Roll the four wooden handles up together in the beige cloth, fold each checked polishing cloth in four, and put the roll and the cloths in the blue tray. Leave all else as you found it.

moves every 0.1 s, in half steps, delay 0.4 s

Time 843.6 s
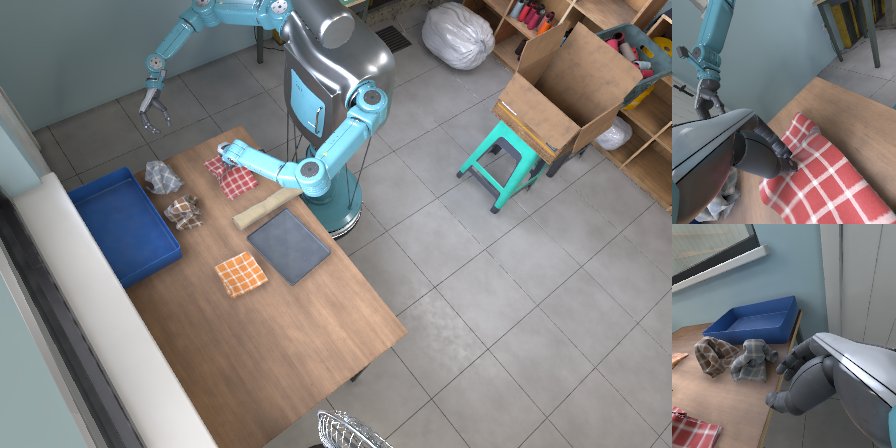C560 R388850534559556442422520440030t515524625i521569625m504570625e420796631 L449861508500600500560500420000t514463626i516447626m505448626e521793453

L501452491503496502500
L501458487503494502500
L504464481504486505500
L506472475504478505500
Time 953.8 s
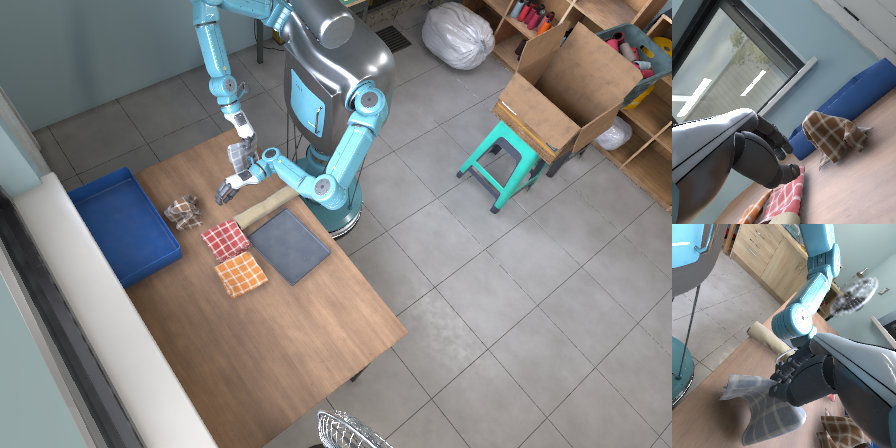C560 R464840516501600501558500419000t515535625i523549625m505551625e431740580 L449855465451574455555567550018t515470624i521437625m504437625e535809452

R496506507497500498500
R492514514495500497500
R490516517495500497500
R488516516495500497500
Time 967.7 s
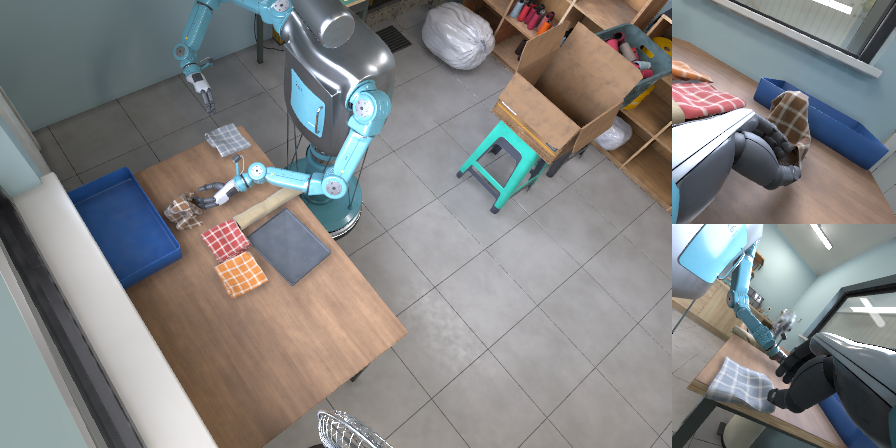C560 R426852562530582451532443425020t515529624i521565625m504564625e429786652 L426870479409537517518500598024t515472624i521434625m504434625e545844485

L500500500
L499500502500498500500t500498500
L498500503500494500500t501494499i500503500m500501500
L498500503501490498500t500499500i501500500m500499500
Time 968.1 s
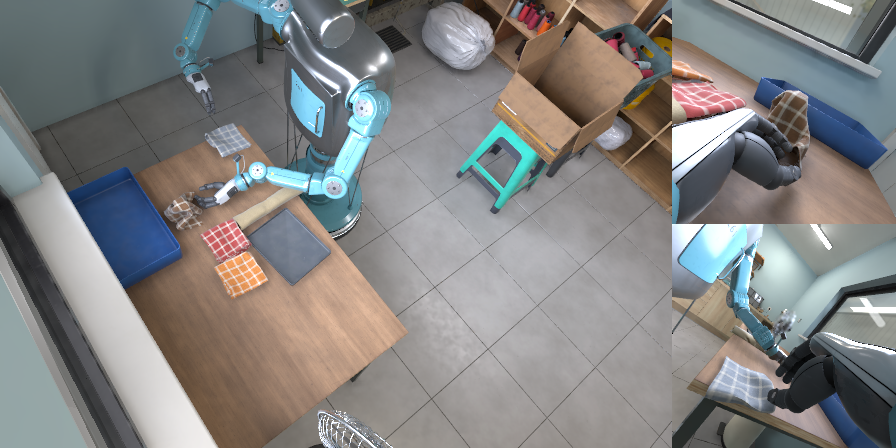C560 R426852562530582451532443425020t515529624i521565625m504564625e429786652 L426870479409537517518500598024t515472624i521434625m504434625e545844485

L497500505500488500500t500495499i500503499m500501500
L496500507498486499500t500502500i500501500m500502500
L494500506498484499500
L494500506500482500500i500499501
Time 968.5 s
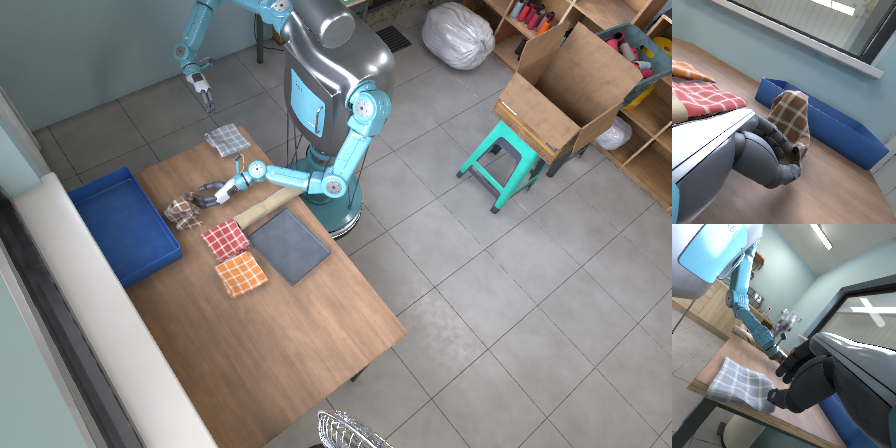C560 R426852562530582451532443425020t515529624i521565625m504564625e429786652 L426870480408537513514500599019t515469624i521435625m504434625e544845487

L493500508500482500500
L493500508500480500500
L492500505500480500500
L492502505501480498500e469494524
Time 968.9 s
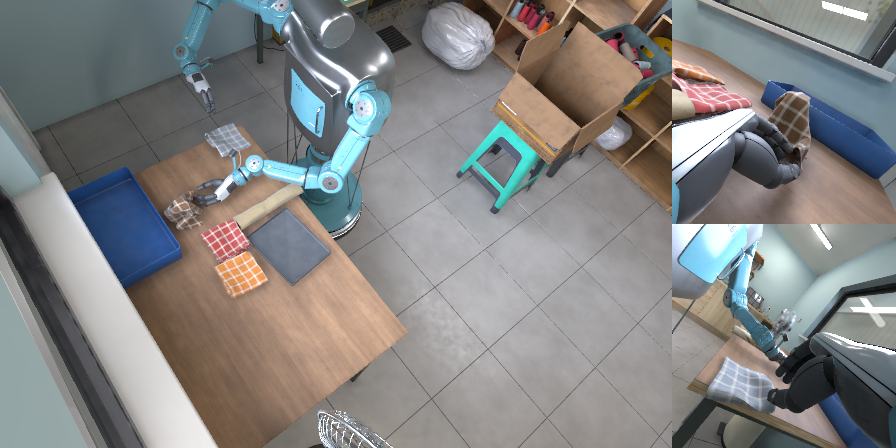C560 R426852562530582451532443425020t515529624i521565625m504564625e429786652 L425870481407538503503500600020t515470624i521436625m504436625e540846493

L492500502501482498500e466490517
L490500501500484500500
L488498500500484500500e467486513
L488500500500486500500e465484507
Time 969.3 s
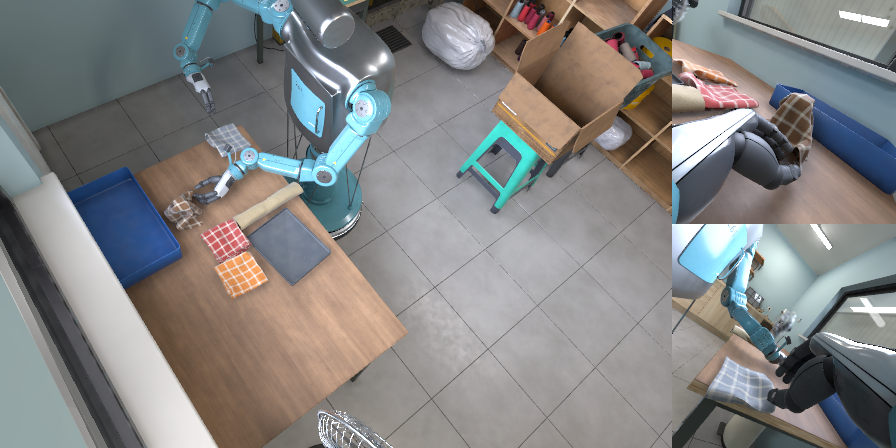C560 R426852562530582451532443424020t515529624i521565625m504564625e429786652 L423870481408538488487500599020t515471624i521435626m504436625e535845500

L486500496500488500500e466482505
L488500497500490500500e471484506
hold
hold
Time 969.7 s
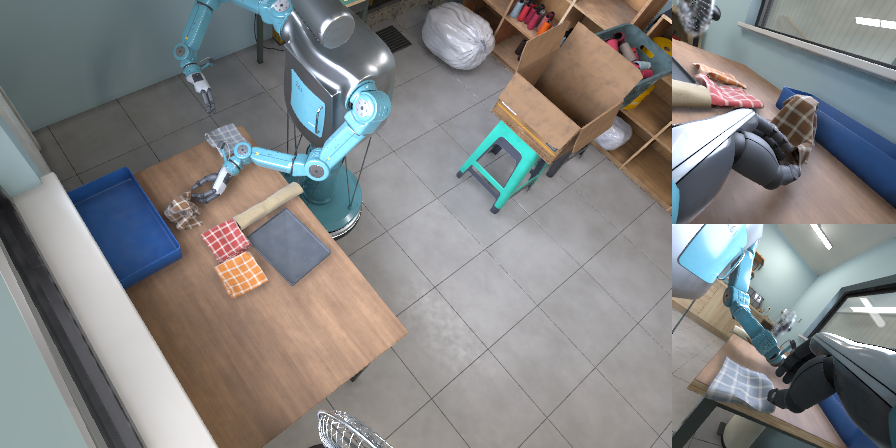C560 R426852562530582451532443424020t515529624i521565625m504564625e429786652 L421870481410538479477500597020t515471624i521435626m504436625e528842502

hold
hold
R497498489503504495500t500499500m500501500 L516496500500506500500e522508478
R493494477505508489500 L531494503500512500500e544516459
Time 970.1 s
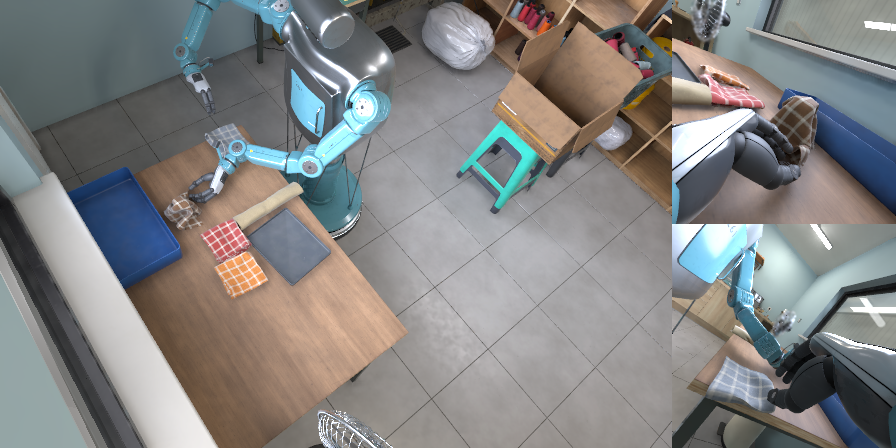C560 R426852562530582451532443425020t515529624i521565625m504564625e429786652 L420870480411538475473500596020t515471624i521435626m504436625e524840503

R494496471506510487500 L534492502499514497500e547518461
R495500474505514489500 L527490498496512495500e542516474
R497500475502516489500 L522488495494512494500e537510478
R498500473501518491500 L521486492494512494500
R497500470501518491500 L522486490494512491500
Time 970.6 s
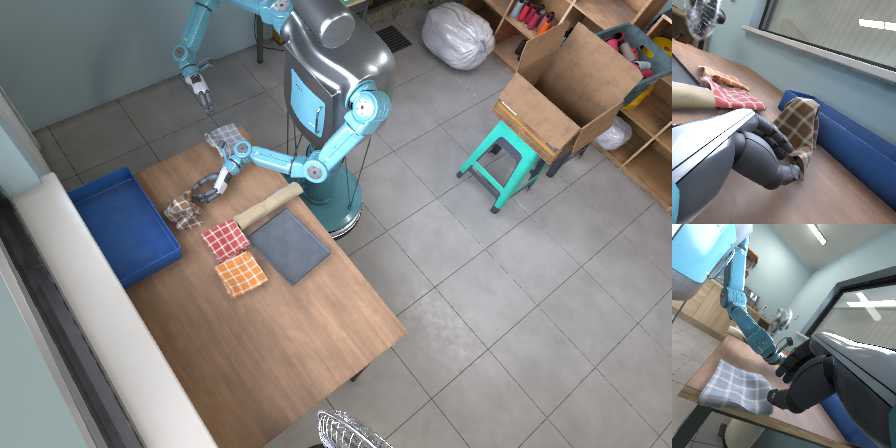C560 R426851558533581452525443422021t515528624i521565625m504565625e428787650 L425868481410539481479500598020t515471624i521435626m504436625e531843497

R498500468502520489500 L522486490495512490500
R498500468503522490500 L523484488494514491500
R499500467503522490500 L524482487492514490500
R500500465503524488500 L524482484493514489500
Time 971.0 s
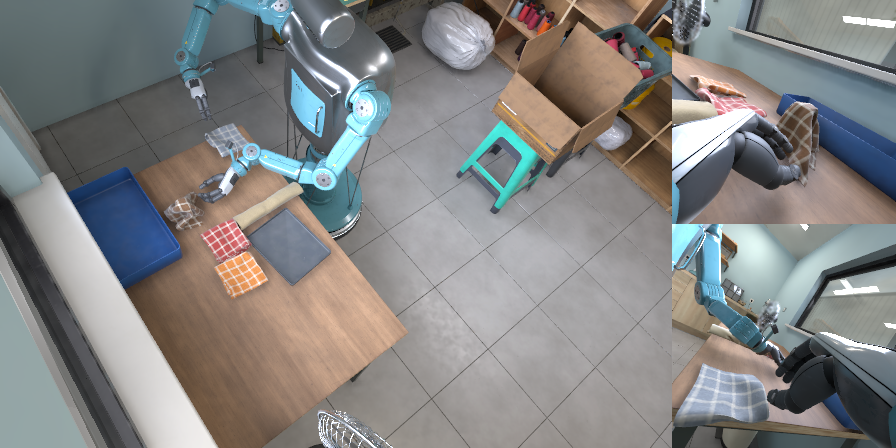C560 R425851552533579449510443419021t515528624i521565625m504565625e427788649 L430866480411543487488506599020t515471624i521435626m504436625e538844492

R501502463501526487500 L522480483493516489500
R499502462503526488500 L522478483491518488500
R499502460503528488500 L523478481491518488500
R500500458502528485500 L521478480491518488500e526476450
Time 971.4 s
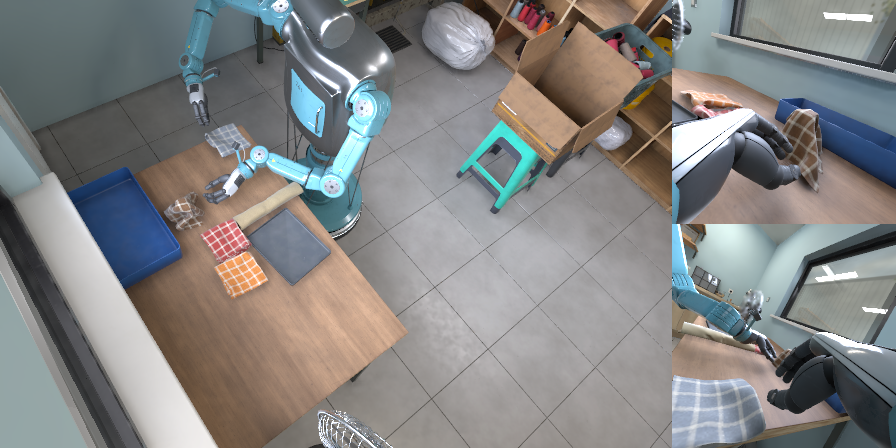C560 R424851545531578445491445417021t515528624i521565625m504565625e427790648 L435862477413549494499511599020t515471624i521435626m504436625e545844484

R500502458502528485500 L521480480491516488500e524474449
R501502456501528487500 L520482482489516487500
R500504458501526487500 L520484482490516489500
R495504457499526486500 L520484482488514493500
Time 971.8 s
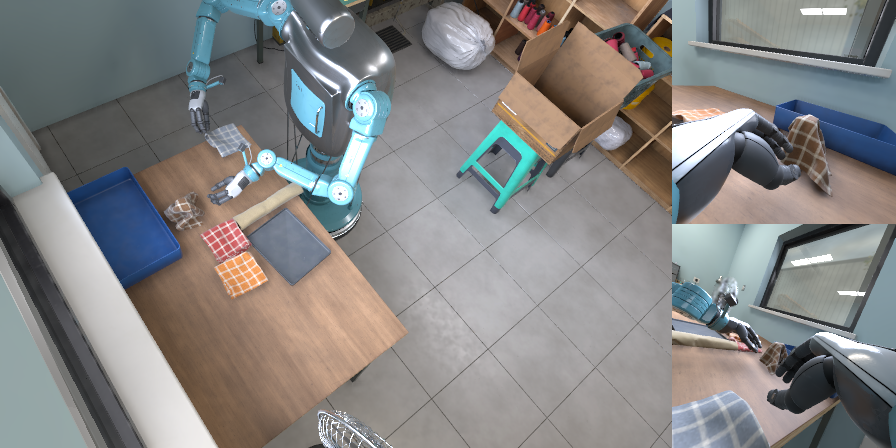C560 R424852536527576441469449420022t515528624i521565625m504565625e427796646 L440858473418557501513517598020t515471624i521435626m504436625e551840474

R495506455496528484500 L520484482483514494500
R493510454494530482500 L520486482481514496500
R493512454493530484500 L520486482481512496500
R493512454493530484500 L520486482481512496500
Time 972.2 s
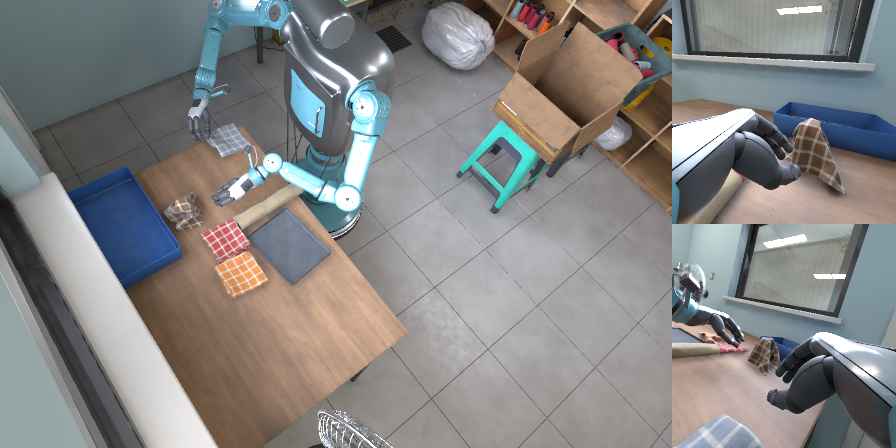C560 R424852526524574437449454427022t515528624i521565625m504565625e434813644 L445855470423563505526523594020t515471624i521435626m504436625e557835466

R494514452493528484500 L518486483483512497500
R496516453493526484500 L517488484483512497500
R496518456495524485500 L517490484483510497500
R495518457495524485500 L515490486485510498500e521474480
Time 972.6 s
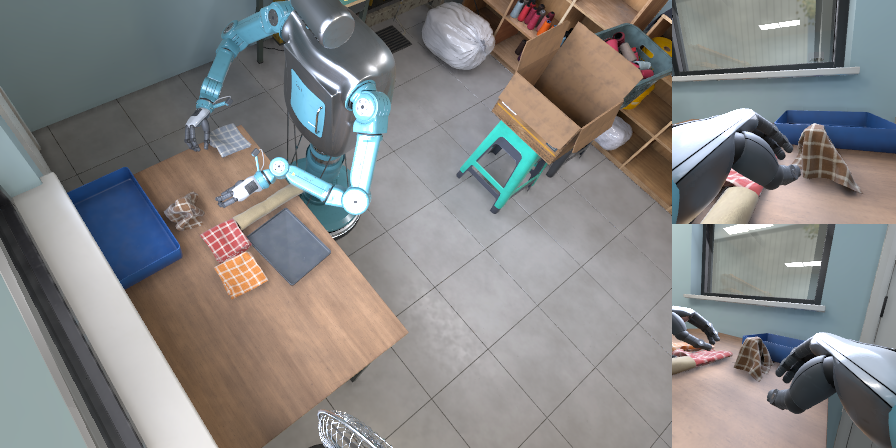C560 R423855516519568429429460442022t515528624i521565625m504565625e447833635 L449852466425567503535535587020t515471624i521435626m504436625e562831460

R497518458496524488500 L515490486485510498500
R498518461496522488500 L513492487488510497500
R497518463496520488500e547522442 L512492488488510497500
R496516465496518488500e540516445 L512492488488508497500
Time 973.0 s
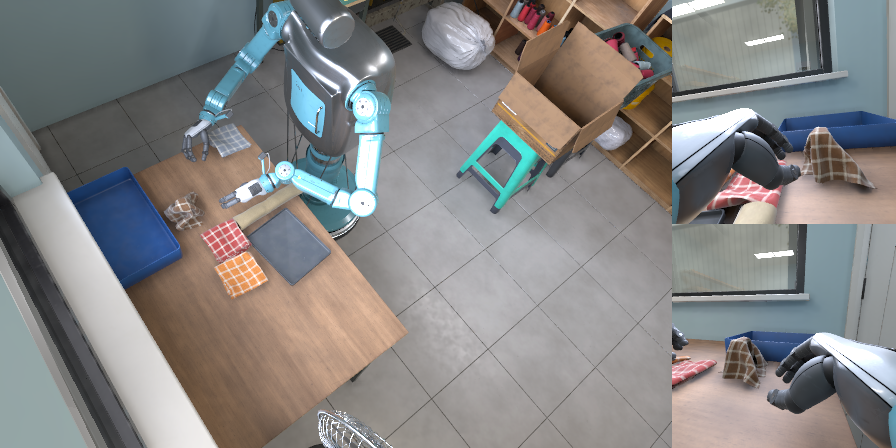C560 R421858507514563423416467458022t515528624i521565625m504565625e460845622 L453849462427568501543545579020t515471624i521435626m504436625e567826456

R497514466496518491500e542512446 L511494490488508497500
R498514468496518491500e545508445 L509494489489508498500
R497516470496516491500 L509494489489508498500
R496516472496514491500 L509496489489506498500
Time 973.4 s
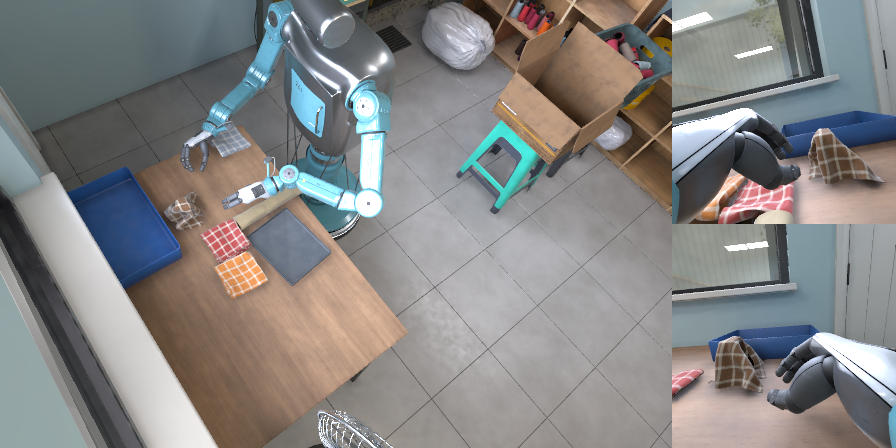C560 R420862499508559420408474472022t515528624i521565625m504565625e471850609 L455848460429570499549551571020t515471624i521435626m504436625e571822453

R496514472498514492500e523496458 L508496491491506499500
R498508480499512495500e512496472 L504498493494504499500
Re505498489
R501500498 L500500500
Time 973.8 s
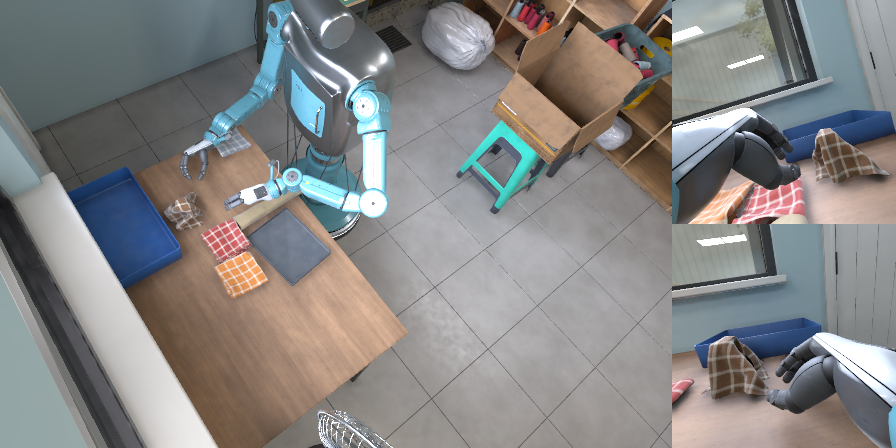C560 R419865492503557418403481484022t515528624i521565625m504565625e479851598 L457846457429571497554556563020t515471624i521435626m504436625e574819451

hold
hold
Re485500510
Re462498521
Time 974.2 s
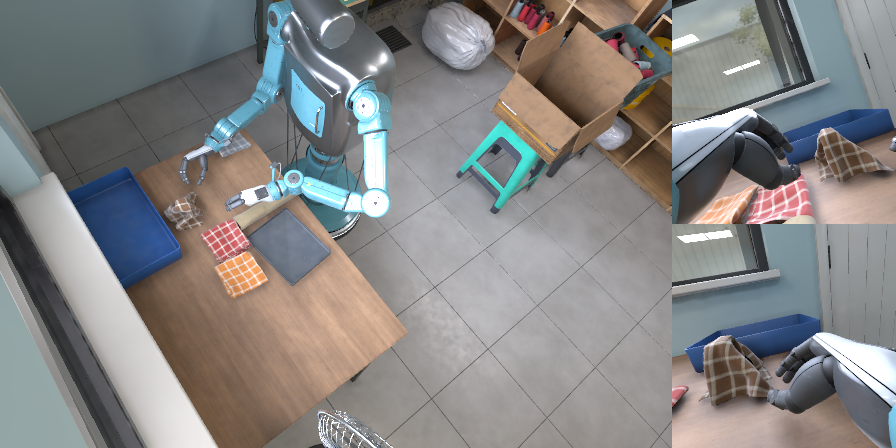C560 R419866489500556417402483489022t515528624i521565625m504565625e481850594 L458846456430571497555557561020t515471624i521435626m504436625e574817451

Re446494528
Re441490528
Re438486525
Re437482523
Re436478520
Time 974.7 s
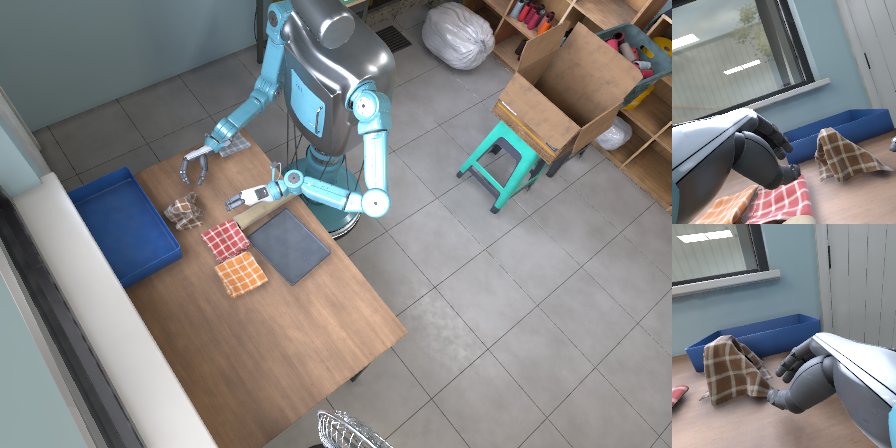C560 R419866489499556417402483489022t515528624i521565625m504565625e474850598 L458846456430571497555557561020t515471624i521435626m504436625e574817451

Re437474516
Re437470511
Re437466508
Re437462504
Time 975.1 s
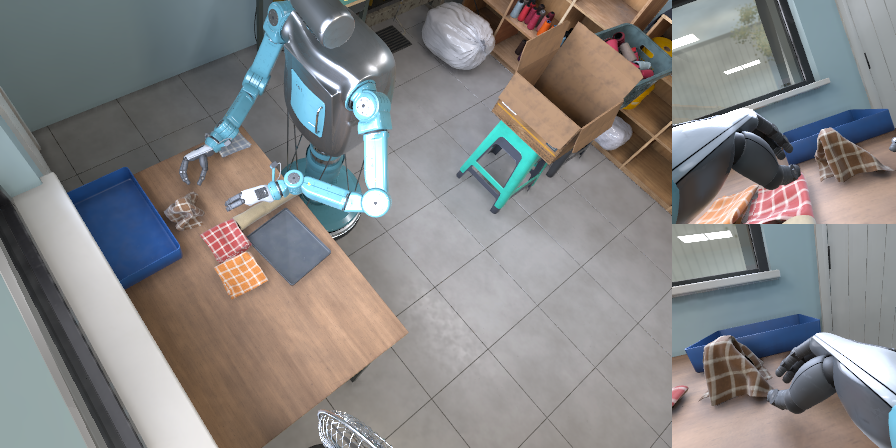C560 R419866489499556417402483489022t515528624i521565625m504565625e461846602 L458846456430571497555557561020t515471624i521435626m504436625e574817451

Re440458499
R500500500t500497500i501503500m500503500e449460495
R500500500503502502500e472478492
R503500499506504506500e495494490
